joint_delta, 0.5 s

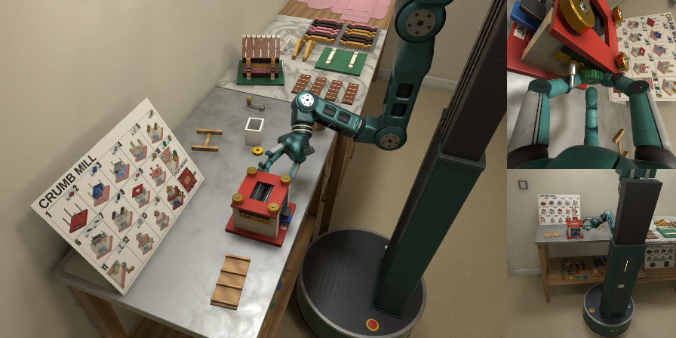R joints -10 -9 119 57 -106 10, 359 242 941, 45 79 -42, 87 -27 42, 20, tips 0 -27 152, 21 12 152, -2 1 143. Torso joints 717. Base. Camera 89 965 1700, 28 -67 -69, -92 -39 0

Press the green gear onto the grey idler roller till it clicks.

R489502499496508507484t500518492i478488488m500499500 B500500500
